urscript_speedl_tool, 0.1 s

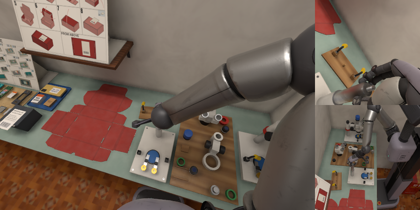R 7 485 283, 0 100 0, 3 0 100, 20, tips 11 22 105, 21 54 106, 4 55 106, -9 36 47. Base. Camera 682, 0 81 59, 100 0 0

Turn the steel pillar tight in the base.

speedl(in_tool([0.000, 0.000, 0.000, 0.01, 0.01, -2.06]), a=5)
rq_move(178)
set_thumb([-0.002, -0.017, 0.001])
set_index([0.001, 0.020, 0.002])
set_middle([-0.001, 0.021, 0.002])
set_ring([0.000, 0.000, 0.000])
set_base([0.000, 0.000, 0.00])
